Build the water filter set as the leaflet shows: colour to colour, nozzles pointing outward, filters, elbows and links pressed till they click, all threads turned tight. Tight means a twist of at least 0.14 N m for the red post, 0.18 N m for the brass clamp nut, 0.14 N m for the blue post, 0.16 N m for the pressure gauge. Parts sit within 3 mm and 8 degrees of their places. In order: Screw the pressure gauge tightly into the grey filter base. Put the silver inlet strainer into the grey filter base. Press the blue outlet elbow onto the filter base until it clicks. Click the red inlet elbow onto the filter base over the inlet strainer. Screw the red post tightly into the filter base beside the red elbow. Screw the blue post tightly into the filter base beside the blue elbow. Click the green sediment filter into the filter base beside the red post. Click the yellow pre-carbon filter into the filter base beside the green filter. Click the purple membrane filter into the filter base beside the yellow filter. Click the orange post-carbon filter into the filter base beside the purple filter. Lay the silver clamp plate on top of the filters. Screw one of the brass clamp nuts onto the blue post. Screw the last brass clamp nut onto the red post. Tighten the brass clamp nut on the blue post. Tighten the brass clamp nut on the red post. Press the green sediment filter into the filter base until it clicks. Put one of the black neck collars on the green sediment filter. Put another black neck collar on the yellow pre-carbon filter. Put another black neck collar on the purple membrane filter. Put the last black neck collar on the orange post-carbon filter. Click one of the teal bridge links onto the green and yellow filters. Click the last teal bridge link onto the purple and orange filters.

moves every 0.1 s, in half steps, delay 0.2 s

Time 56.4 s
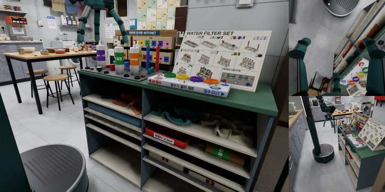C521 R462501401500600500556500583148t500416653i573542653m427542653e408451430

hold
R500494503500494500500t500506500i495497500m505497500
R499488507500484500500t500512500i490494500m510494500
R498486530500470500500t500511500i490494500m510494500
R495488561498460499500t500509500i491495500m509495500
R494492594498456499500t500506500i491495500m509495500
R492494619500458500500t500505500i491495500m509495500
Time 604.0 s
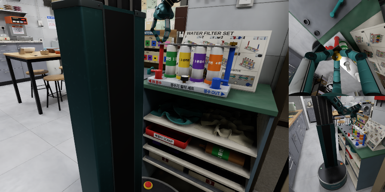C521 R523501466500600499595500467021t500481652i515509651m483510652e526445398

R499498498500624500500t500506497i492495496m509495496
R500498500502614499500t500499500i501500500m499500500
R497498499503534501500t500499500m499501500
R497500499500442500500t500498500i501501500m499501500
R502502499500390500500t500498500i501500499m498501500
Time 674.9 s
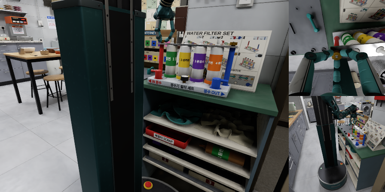C521 R523501466500600499528499404023t500481651i517510651m483510652e520455385

R501500502498376501500t500498500
R501500502498376501500
R501500502501376502500
R498498501501376502500
R498498501500376500500t500499501i501501501m498501501
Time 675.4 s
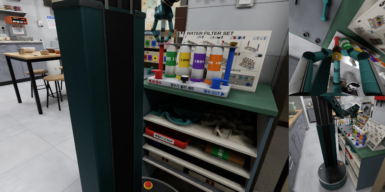C521 R523502466500600499588499453028t500477651i519511651m481511651e525449394

R498498501500384500500t500503501i499499502m501499502
R498498501500394500500
R500500500498414501500t500504500i497498500m503498500
R499500498498452501500t500504498i494497497m506497497
R499498498500500500500t500512494i485491491m516491491
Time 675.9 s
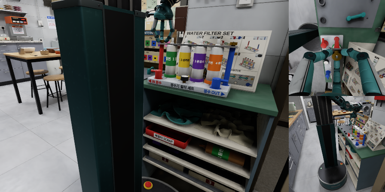C521 R522502466500600501584500554027t500479652i519511653m480511653e526431412

R500500500500550500500t500515493i483490490m519489489
R500500500500584500500t500515493i483490490m520489489
R500498500500606500500
R500498500502618499500i483490490
R499498498500622500500t500516492i480489488m522487487
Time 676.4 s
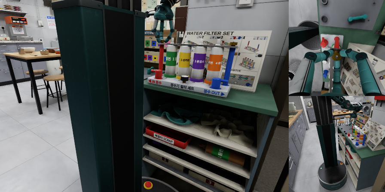C521 R523502466500600500590500544022t500481651i515509651m482510652e527433410

R499498498500624500500t500519490i478487485m524486484
R499498498500624500500t500521489i475486483m527484482
R499498498502624499500t500518491i478488487m523487486
R499498498502624499500t500507497i490494495m510494495
R499498498502618499500t500499500i500500501m499500500
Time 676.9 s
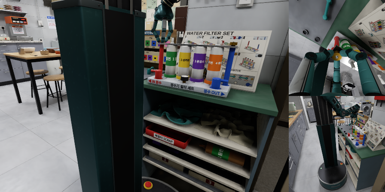C521 R523502466500600499581499441021t500482651i515509651m483510651e524451392

R497498499502544499500t500499500i501500500m499501500
R499500498500448500500t500498500i501500499m498501500
R501502497497392499500t500498500i500500499m498501500
R501500502500378500500t500497500i501501499m497502500
R499500503500376500500t500497500m498501500
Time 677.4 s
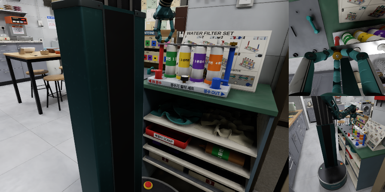C521 R522502466500600500540500408026t500480652i519511652m482511652e520455386

R501500502500376500500t500498500
R500498500500376500500t500498500i502501500m499501500
R500498500499376503500t500500501i501501502m500500501
R498498501498384501500t500504501i498499502m503498501
R498498501500394500500i497498501
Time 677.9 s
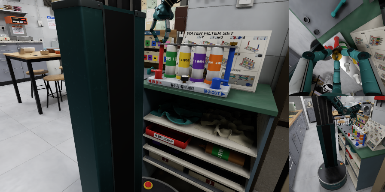C521 R523502466501600500600499495031t500476652i520511651m479512652e526444401

R498500501500414500500t500504500i496498500m504498500
R499500498498452501500t500506498i492496497m507496497
Rt500512494i485491492m515491492
Rt500512494
Rt500508497i490494495m511493495
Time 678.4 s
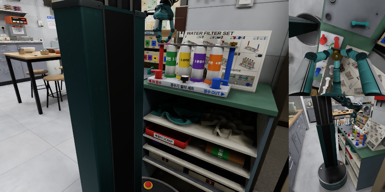C521 R522502466500600500571500570024t500480653i517510653m482511653e525425416

Rt500508497m512493494
R500498500500502500500i489494495
R500498500500532500500i490494495
R502498499500570500500t500507497m511494495
R502500499502596499500i492496496m510494495
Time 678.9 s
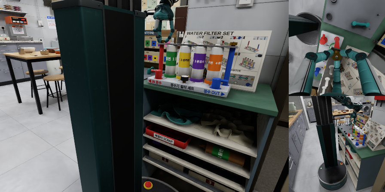C521 R522502466500600500571500570022t500481652i516509652m482510652e525424416

R501500497502612499500i491495496m511494495
R501500497500622500500t500508496i490495495m512493494
R499500498501624502500t500510495i489494494m512493494
R500500500500624500500t500511495i487493493m512493494
R499500498500626500500t500512495i485492492m515491492
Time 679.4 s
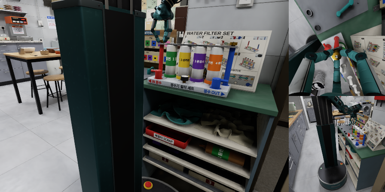C521 R523502466501600499600499493022t500480652i516509652m483510652e526443401

R498500497500626500500t500507497i491495495m509494495
R497500499502624499500t500501499i498499499m502499499
R500500500502588499500t500499500i499500500m498501501
R499500498502496499500t500499500i501500500m498501500
R499502498499416498500t500498500i500500499m498501500
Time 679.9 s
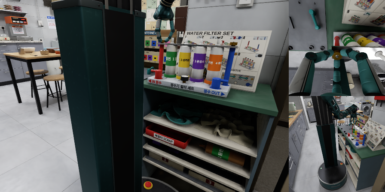C521 R523502466500600499538499407023t500481652i517510652m483510652e520455386

R500502500499382498500t500498500i501501499m497502500
R501500502500376500500t500496499i504502499m496502500
R501498502501376502500t500496500i504502500
R501498502501376502500
R501500502500376500500
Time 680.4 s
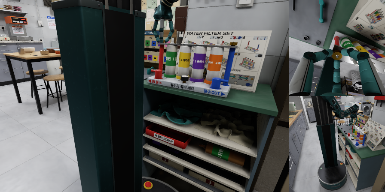C521 R523502466501600499582499443030t500477652i520512652m479512652e524451392

R499500503500380500500t500503501i497498501m503498501
R498498501498390501500t500504501
R498498501498400501500t500504500i496498500m504498500
R499498498500432500500
R498500497500470500500t500509496i489494495m511494495
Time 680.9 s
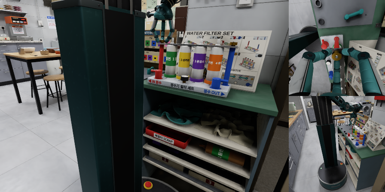C521 R523502466500600500589500546031t500477653i521512653m480512653e526433410

Rt500517492i479488488m521488488
Rm521488488
R500498500500502500500t500516492i481489488m522487487
R500498500500520500500t500518491i478488486m524486485
R500498500500542500500
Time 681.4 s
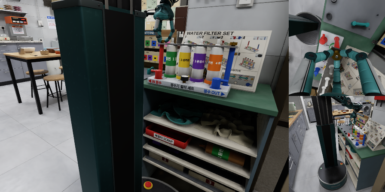C521 R523502466500600500571500571021t500481651i516509651m483510652e525425416

R499498498500554500500t500520490i476486485m526485483
R500498500500558500500t500522488i473484481m528484480
R501498502500558500500t500524486i469482477m531482477
R501498502500556500500t500524485i467481474m532481475
R503498501500540500500
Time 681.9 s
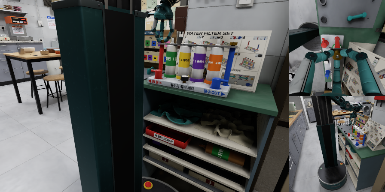C521 R522502466500600500590500543020t500483651i516509651m484509651e526434410

Ri469483476
hold
hold
Rt500515493i480489488m522487487
R502500496t500503499i496498499m504498499
Rt500499500i501500500m499500500
